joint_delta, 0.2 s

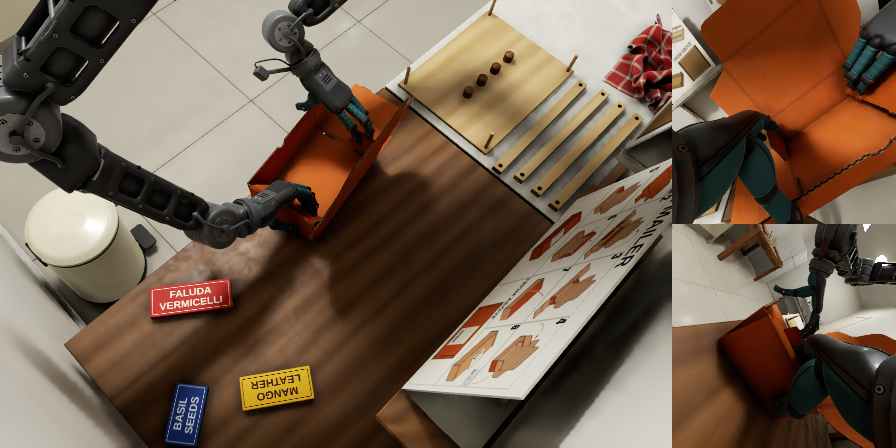R joints -7 59 -66 94 -39 32 3, 138 -185 38, 34 44 -83, -50 84 24, 31, tips 14 26 123, 20 74 126, 5 71 126, -12 65 122. L joints -33 6 -75 79 -75 -87 119, 1 -22 57, 13 6 -99, -91 -39 -15, 96, tips 15 36 106, 21 -117 118, 3 -132 111, -12 -116 116. Torso joints 598. Base. Camera 580 -443 1079, -34 27 -90, 53 84 5

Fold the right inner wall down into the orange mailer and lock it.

R503501498501496497503485t497515496i500488498m500496499r500499500 L501509507514519516490500t500499500i500507504m501520511r500506503 B500500500
